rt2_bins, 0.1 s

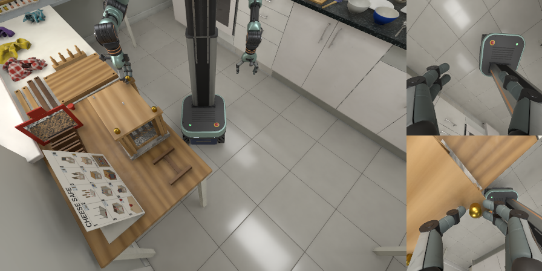R 387 -365 1041, -1 0 -100, -100 -3 1, 30, tips 0 -24 145, 12 23 146, -12 23 146. L 115 289 829, 0 0 -100, 1 -100 0, 90, tips 0 54 145, 12 -53 147, -12 -53 147. Base. Camera 1136 29 1734, -51 -2 -86, 0 100 -2

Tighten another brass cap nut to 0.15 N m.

0 128 128 128 128 128 126 211 128 129 128 128 128 128 128 127 128 128 128 128 128 128 128 73 128 128 128 128 128 128 128 128 128 128 128 128
